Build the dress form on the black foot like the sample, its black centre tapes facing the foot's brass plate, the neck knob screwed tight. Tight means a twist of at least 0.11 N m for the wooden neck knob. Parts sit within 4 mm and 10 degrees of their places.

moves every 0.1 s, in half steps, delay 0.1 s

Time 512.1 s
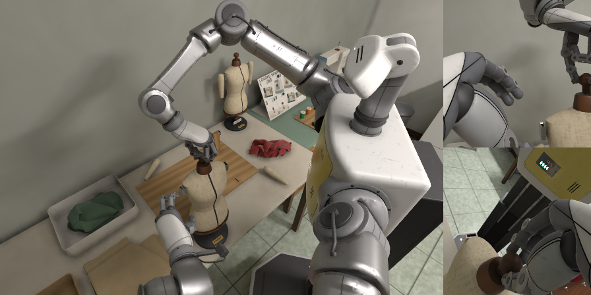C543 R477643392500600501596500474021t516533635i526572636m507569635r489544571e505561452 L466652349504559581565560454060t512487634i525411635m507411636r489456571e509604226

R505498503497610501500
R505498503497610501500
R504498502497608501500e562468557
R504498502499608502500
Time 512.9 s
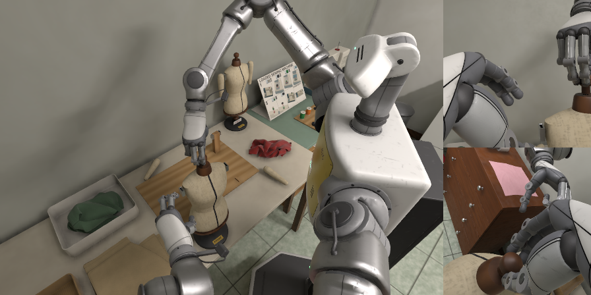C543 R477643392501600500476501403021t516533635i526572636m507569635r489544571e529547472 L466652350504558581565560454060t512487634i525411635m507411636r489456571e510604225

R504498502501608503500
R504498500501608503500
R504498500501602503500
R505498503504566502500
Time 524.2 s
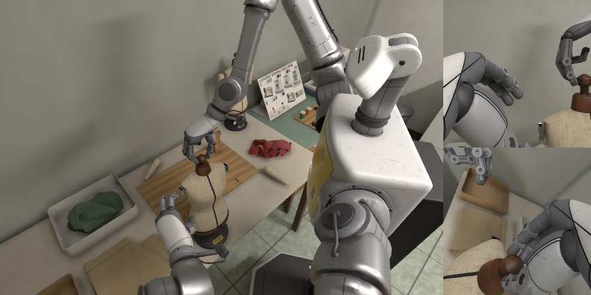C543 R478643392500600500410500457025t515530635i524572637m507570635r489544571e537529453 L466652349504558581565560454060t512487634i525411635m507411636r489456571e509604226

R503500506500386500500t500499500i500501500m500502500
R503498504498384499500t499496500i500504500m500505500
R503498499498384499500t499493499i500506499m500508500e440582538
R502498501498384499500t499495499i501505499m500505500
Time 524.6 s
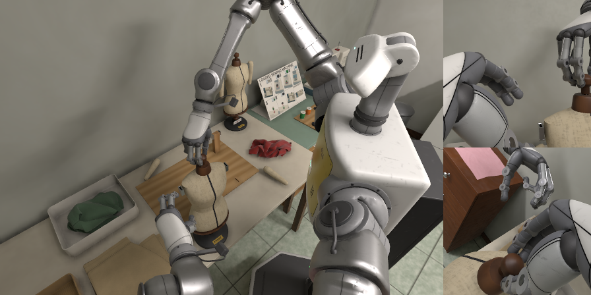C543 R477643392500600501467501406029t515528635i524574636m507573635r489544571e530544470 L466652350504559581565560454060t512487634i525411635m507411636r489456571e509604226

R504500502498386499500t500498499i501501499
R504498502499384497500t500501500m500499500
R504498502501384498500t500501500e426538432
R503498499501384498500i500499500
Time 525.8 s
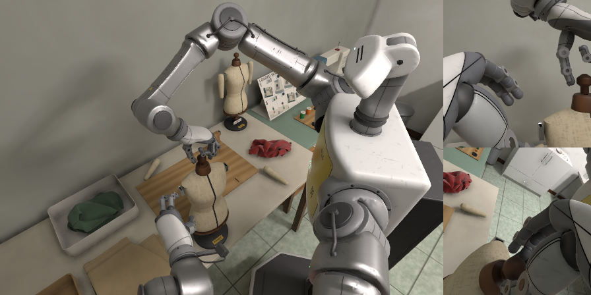C543 R477644392500600499586500551036t514524635i525577635m507577635r489544571e502560439 L466652349504559581565560454060t512487634i525411635m507411636r489456571e509604226

R504496502502384501500
R504496500502384501500
R504496502501384503500e523468504
R504498502501384503500
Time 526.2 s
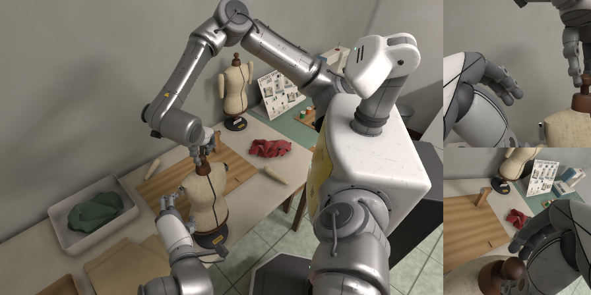C543 R477644392500600499522500598036t514524635i525577635m507577635r489544571e504555435 L466652349504558581565560454060t512487634i525411635m507411636r489456571e509604226

R505496503502384501500
R506496501502384501500
R504498502499386502500e533488573
R504498502499386502500
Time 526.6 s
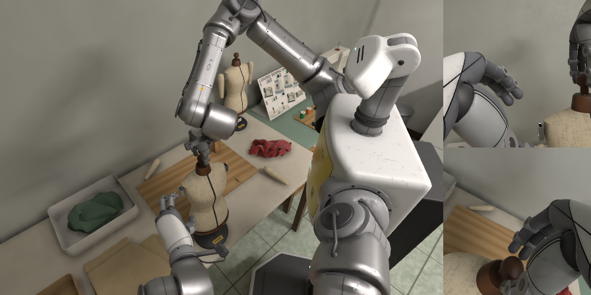C543 R477643392500600500443500582036t514524635i525577635m507577635r489544571e510549443 L466652349504558581565560454060t512487634i525411635m507411636r489456571e509604226

R504498502499392502500
R505496503499430502500
R504498502
hold
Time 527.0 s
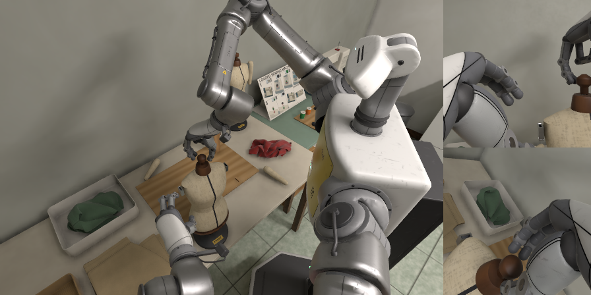C543 R477643393500600500404500526036t514524635i525577635m507577635r489544571e517550460 L466652350504559581565560454060t512487634i525411635m507411636r489456571e509604226

hold
R504498500500500500500
R505498503
Rt502510500i500496501m500495501
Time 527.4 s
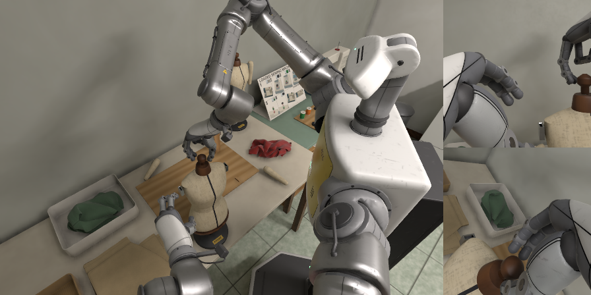C543 R477643392499600500403500525036t514524635i525577635m507577635r489544571e517550461 L466652349504558581565560454060t512487634i525411635m507411636r489456571e510604226

hold
Ri500495500m500494500
Rt501507499i499495499
Rt502509498i499492498
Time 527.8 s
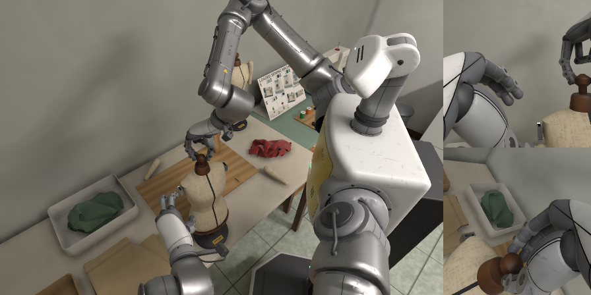C543 R478643392499600500403500525024t515532635i525574636m507572636r489544571e517550461 L466652350504559581565560454060t512487634i525411635m507411636r489456571e509604226

Rm500497499
Rt502509498m500496498
Rt502510498m500495498
Rm499495498
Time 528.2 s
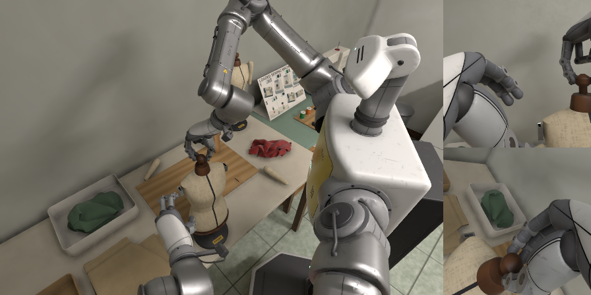C543 R477643392500600500403500525022t516533635i525572636m507570635r489544571e517550461 L466652349504559581565560454060t512487634i525411635m507411636r489456571e509604226

Rm499495498
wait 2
R504500502500542500500e482492454
R504500502500586500500
R501498498500608500500e461496401
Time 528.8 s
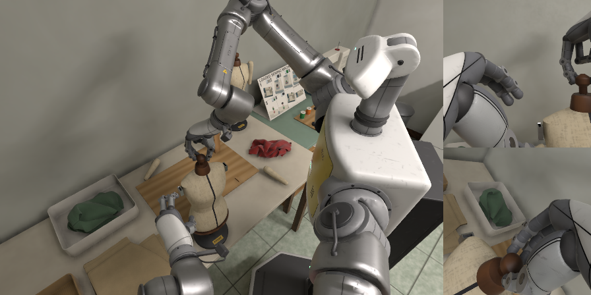C543 R478643393500600500406500534022t516533635i525572636m506569635r489544571e516549458 L466652350504559581565560454060t512487634i525411635m507411636r489456571e509604226

R501500498500608500500
R502500501500608500500
R503500506501610498500e469522440
R503500506501610498500
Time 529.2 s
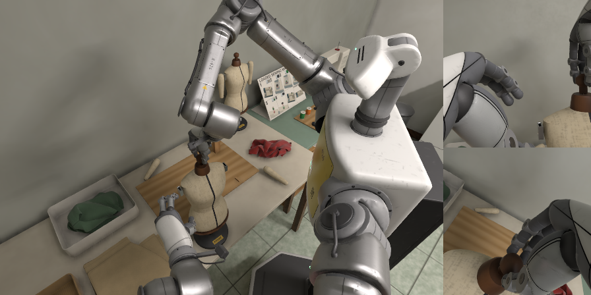C543 R477643392500600499455500589022t516533635i525572636m506569635r489544571e509550441 L466652349504558581565560454060t512487634i525411635m507411636r489456571e509604226

R503498504502610501500
R504500502502608501500
R504500502500608500500e477534496
R503500504498610499500
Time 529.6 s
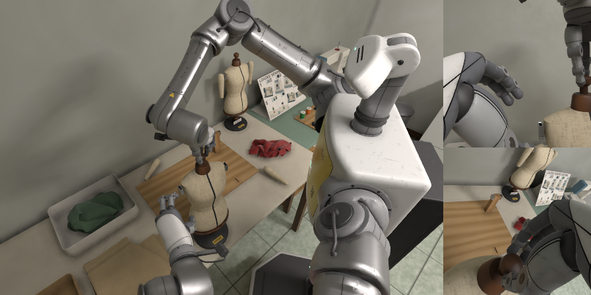C543 R478643392499600500530500595021t516533635i525572636m506569635r489544571e504555434 L466652350504559581565560454060t512487634i525411635m507411636r489456571e509604226

R503500504500610500500
R502500505500608500500e491528536
R503500504498608499500
R503498504498610499500
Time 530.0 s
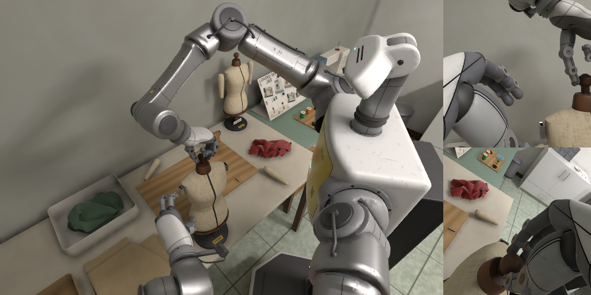C543 R478643392500600501587500548021t516533635i525572636m506569635r489544571e502561439 L466652349504559581565560454060t512487634i525411635m507411636r489456571e509604226

R503498504498610499500e516506566
R504500505498610499500
R505498503499610502500
R505498503499610502500
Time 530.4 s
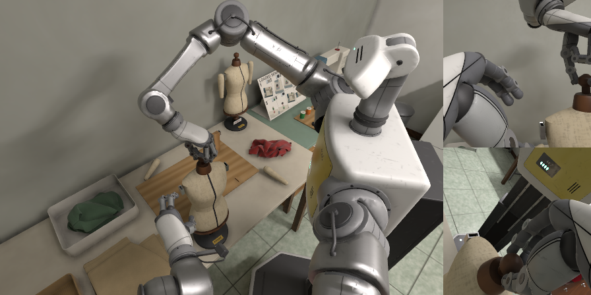C543 R477643392501600501597500474021t516533635i525572636m506569635r489544571e505561452 L466652350504559581565560454060t512487634i525411635m507411636r489456571e509604226

R503498504497608501500e551480574
R503498504497608501500
R503498504497610501500
R504498502497610501500
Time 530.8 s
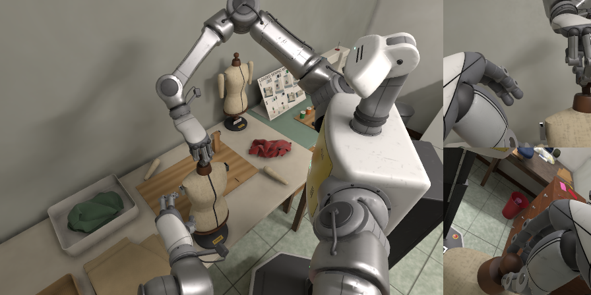C543 R477643392501600501551501414021t516533635i525572636m506569635r489544571e516557467 L466652350504559581565560454060t512487634i525411635m507411636r489456571e510604225

R504498502499610502500
R504498502499610502500
R504498500499608502500
R504498500499608502500
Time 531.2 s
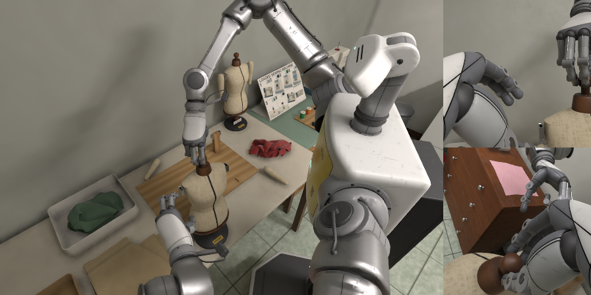C543 R477643392501600500477501403021t516533635i525572636m506569635r489544571e528547472 L466652350504559581565560454060t512487634i525411635m507411636r489456571e510604225

R504498500499610502500
R504498500501610503500
R504498502502602501500e518432375
R503498504504566502500
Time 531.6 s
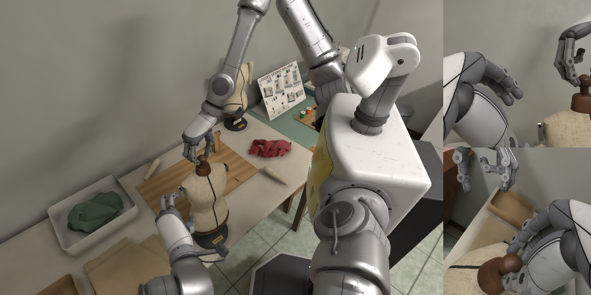C543 R478643392501600499416500446021t516533635i525572636m506569635r489544571e536531456 L466652350504559581565560454060t512487634i525411635m507411636r489456571e509604226

R503498506503528504500
R502498508501506503500
hold
R503498504
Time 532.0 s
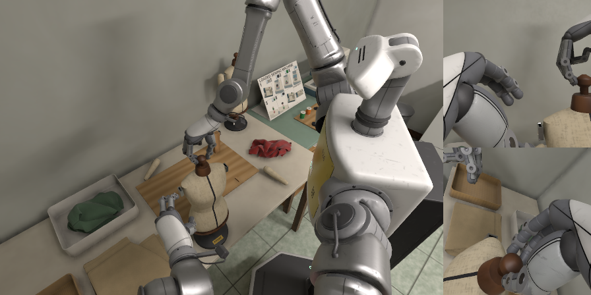C543 R478643392500600499404500473021t516533635i525572636m506569635r489544571e538526446 L466652349504558581565560454060t512487634i525411635m507411636r489456571e509604226

hold
hold
hold
hold
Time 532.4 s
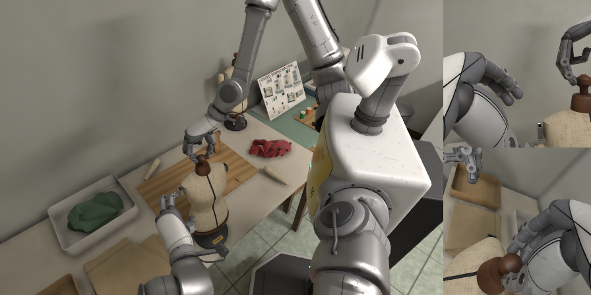C543 R478643392500600499404500473021t516533635i525572636m506569635r489544571e538526446 L466652350504558581565560454060t512487634i525411635m507411636r489456571e509604226

hold
hold
hold
R504500502500494500500t500502500i499495499m501501501
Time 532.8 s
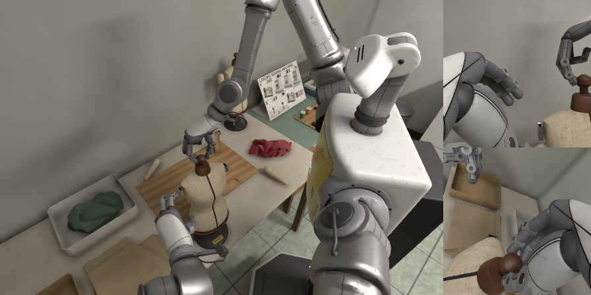C543 R477643392500600499404500473021t516533635i525572636m506569635r489544571e538526446 L466652350504559581565560454060t512487634i525411635m507411636r489456571e509604226

R504500502500482500500t500501500i500498500m500500501
R502500501500450500500t500501500i500501500m500500499
R502500501500416500500t500501500m500500499
R502500505498396499500t500500499i500501500m500501500
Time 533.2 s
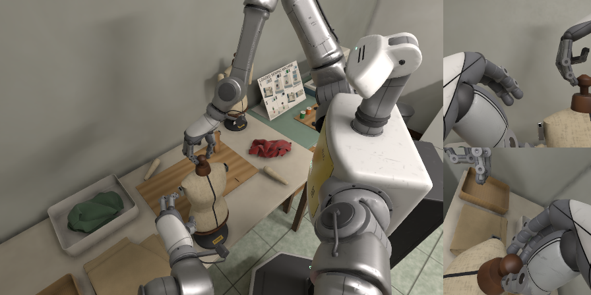C543 R478643392500600500409500458024t515531636i526572636m506569635r489544571e537529452 L466652349504558581565560454060t512487634i525411635m507411636r489456571e509604226

R502500508498392499500t500499499i500501500m500502500
R502500505498392499500t500498500i500503500m500503500
R504498502498390499500t499493500i500506500m500506500
R503498499498390499500m500506500
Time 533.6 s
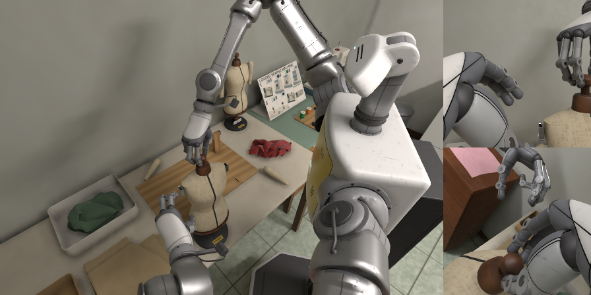C543 R477644393500600501462501408027t515530635i526575636m506571635r489544571e531543470 L466652350504559581565560454060t512487634i525411635m507411636r489456571e509604226

R503498499498392499500i500502499m501504500
R503500499498392499500t500499499i500499499
R504498502499390497500i500498500m501500501
R504498502501392498500i500498500
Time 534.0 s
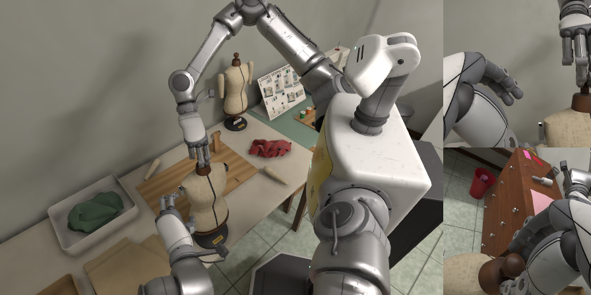C543 R477644392500600500537500407038t514524635i526578635m507577635r489544571e519554469 L466652349504559581565560454060t512487634i525411635m507411636r489456571e510604225

R504498500501392498500t500501500m500499500
R505500498500390500500
R504500500500390500500e454518413
R504498500503392499500
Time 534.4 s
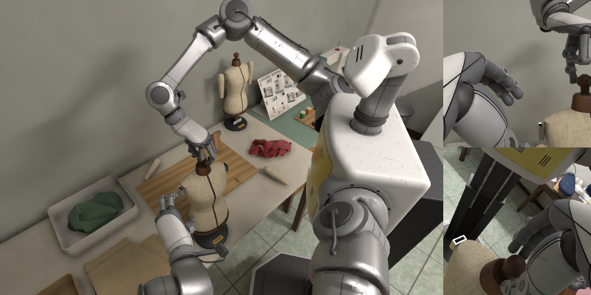C543 R477644393500600499591500459036t514525634i526577635m507577635r489544571e507561457 L466652350504559581565560454060t512487634i525411635m507411636r489456571e510604226

R504496500503400499500
R504498500503434499500
R504498500502472501500
R504500502502494501500
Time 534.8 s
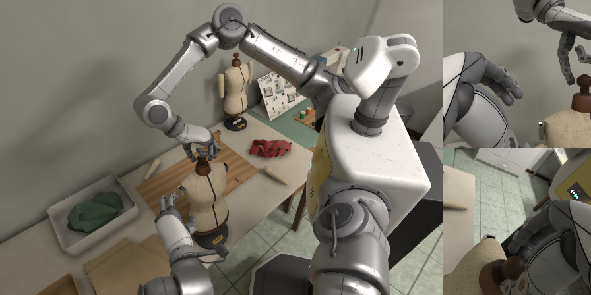C543 R477644392500600500597500523035t514525634i526577635m507576635r489544571e502562444 L466652349504558581565560454060t512487634i525411635m507411636r489456571e510604226

hold
Rt500501500i500499500m500498500
R504498500500502500500t501505500i500496500m500495500
R504498500500504500500t501508500i500492500m500492500
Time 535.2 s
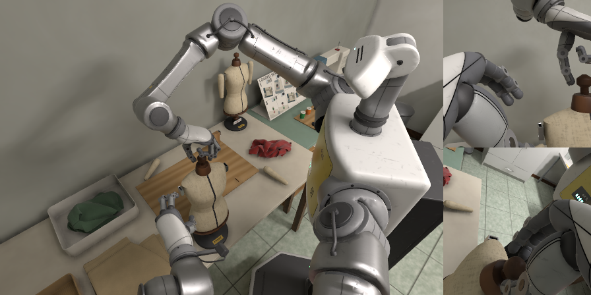C543 R477644392500600501597500525035t514525634i526576635m507576635r489544571e502562443 L466652350504559581565560454060t512487634i525411635m507411636r489456571e509604226

R504498502500504500500t502510500i500490500m500495500
R503498504500506500500t500499500i500496500m500499500
R503498504500508500500t500501499m500498499
R504500502500510500500t501515496i499494498m500492497r500500498
